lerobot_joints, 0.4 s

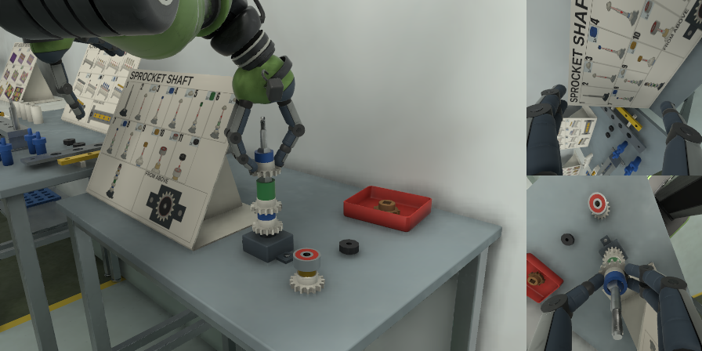R joints -23 -19 113 -36 -79 -110, 366 -165 157, -1 2 -100, -72 70 2, 28, tips 0 -22 144, 12 23 146, -12 24 147. L joints 0 -24 132 0 -104 0, 403 221 263, 69 0 -72, -72 0 -69, 126, tips 0 75 145, 12 -74 147, -12 -74 147. Torso joints 821. Base. Camera -205 -493 350, 82 48 -32, 49 -87 -4
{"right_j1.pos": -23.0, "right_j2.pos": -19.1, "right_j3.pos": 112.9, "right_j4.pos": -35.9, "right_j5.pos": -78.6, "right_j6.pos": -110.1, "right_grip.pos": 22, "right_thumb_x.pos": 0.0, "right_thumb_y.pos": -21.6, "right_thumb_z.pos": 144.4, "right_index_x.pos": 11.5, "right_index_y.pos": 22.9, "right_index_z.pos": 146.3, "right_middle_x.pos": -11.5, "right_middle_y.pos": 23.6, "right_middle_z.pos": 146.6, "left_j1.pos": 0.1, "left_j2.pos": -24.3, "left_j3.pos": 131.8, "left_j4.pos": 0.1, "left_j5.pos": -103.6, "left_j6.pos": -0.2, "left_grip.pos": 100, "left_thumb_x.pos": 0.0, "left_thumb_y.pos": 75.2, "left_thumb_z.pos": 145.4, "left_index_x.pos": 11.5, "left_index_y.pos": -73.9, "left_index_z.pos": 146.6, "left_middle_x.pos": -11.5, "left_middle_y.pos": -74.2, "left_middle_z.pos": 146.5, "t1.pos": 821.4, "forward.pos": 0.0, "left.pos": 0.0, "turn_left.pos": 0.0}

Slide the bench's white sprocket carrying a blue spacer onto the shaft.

{"right_j1.pos": -23.0, "right_j2.pos": -19.1, "right_j3.pos": 110.6, "right_j4.pos": -36.2, "right_j5.pos": -76.5, "right_j6.pos": -108.7, "right_grip.pos": 10, "right_thumb_x.pos": 0.0, "right_thumb_y.pos": 7.1, "right_thumb_z.pos": 131.0, "right_index_x.pos": 11.5, "right_index_y.pos": -0.8, "right_index_z.pos": 137.1, "right_middle_x.pos": -11.5, "right_middle_y.pos": -1.1, "right_middle_z.pos": 137.2, "left_j1.pos": 0.1, "left_j2.pos": -24.2, "left_j3.pos": 131.8, "left_j4.pos": 0.1, "left_j5.pos": -103.6, "left_j6.pos": -0.1, "left_grip.pos": 100, "left_thumb_x.pos": 0.0, "left_thumb_y.pos": 75.2, "left_thumb_z.pos": 145.4, "left_index_x.pos": 11.5, "left_index_y.pos": -73.9, "left_index_z.pos": 146.7, "left_middle_x.pos": -11.5, "left_middle_y.pos": -74.2, "left_middle_z.pos": 146.5, "t1.pos": 821.4, "forward.pos": 0.0, "left.pos": -0.1, "turn_left.pos": 0.0}
